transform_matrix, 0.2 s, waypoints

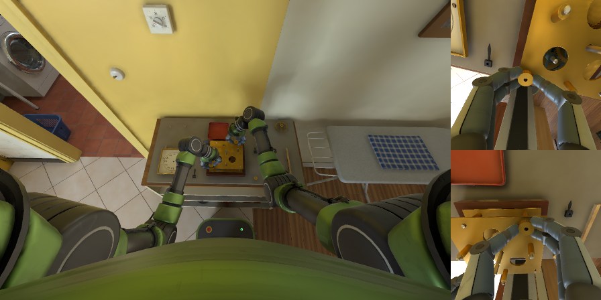R 572 -59 118, 0 -2 -100, 6 -100 2, 16, tips 0 -18 145, 12 16 146, -12 15 146. L 436 76 116, -1 1 -100, 15 -99 -1, 16, tips 0 18 145, 12 -14 146, -12 -15 147. Base. Head 0 63. Camera 97 0 953, 45 0 -89, 0 -100 0
right matrix: 0.998 0.063 0.000 0.572 0.063 -0.998 -0.019 -0.059 -0.001 0.019 -1.000 0.118; gripper: 0.016; thumb: 0.000 -0.018 0.145; index: 0.012 0.016 0.146; middle: -0.012 0.015 0.146
left matrix: 0.988 0.155 -0.009 0.436 0.155 -0.988 0.013 0.076 -0.007 -0.014 -1.000 0.116; gripper: 0.016; thumb: 0.000 0.018 0.145; index: 0.012 -0.014 0.146; middle: -0.012 -0.015 0.147
base: 0.000 0.000 0.000
head: 0.001 1.099

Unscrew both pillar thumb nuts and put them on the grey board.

right matrix: 0.776 0.631 -0.003 0.572 0.631 -0.776 -0.002 -0.058 -0.004 0.000 -1.000 0.119; gripper: 0.002; thumb: 0.000 -0.011 0.143; index: 0.012 0.010 0.144; middle: -0.012 0.010 0.144
left matrix: 0.714 0.700 -0.005 0.437 0.700 -0.714 0.000 0.075 -0.004 -0.003 -1.000 0.118; gripper: 0.001; thumb: 0.000 0.011 0.142; index: 0.012 -0.010 0.144; middle: -0.012 -0.006 0.143
